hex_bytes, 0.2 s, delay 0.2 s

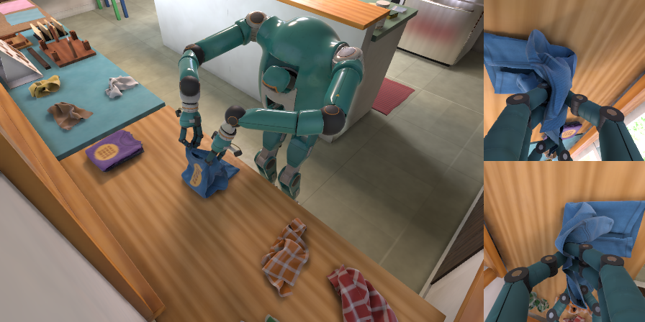R -202 796 791, -7 93 -35, 64 31 71, 0, tips 0 -5 142, 12 8 145, -12 7 144. L -121 818 725, -42 90 -7, -47 -29 -84, 0, tips 0 4 141, 12 -6 144, -12 -7 144. Base. Camera 1761, 0 74 67, 100 0 0

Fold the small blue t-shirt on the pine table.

8027F77FF800800800FFF8008008008008008008008008008038287DB82681C87AFFF800800800800800800800800800800800800
